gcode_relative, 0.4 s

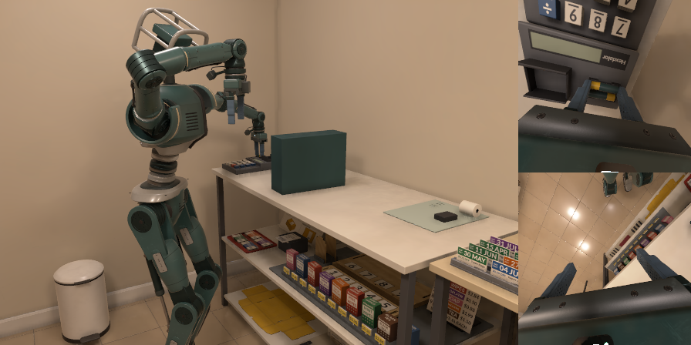R 342 -239 396, 0 0 -100, 0 100 0, 110. L 209 784 67, 1 1 -100, -64 76 0, 48. Base. Camera 681 -1571 562, -19 95 -24, 98 19 -2

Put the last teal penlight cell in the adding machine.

T2 G91 G1 X0.4 Y-1.1 Z-2.6 A0.0 B0.0 C0.0 S39.1
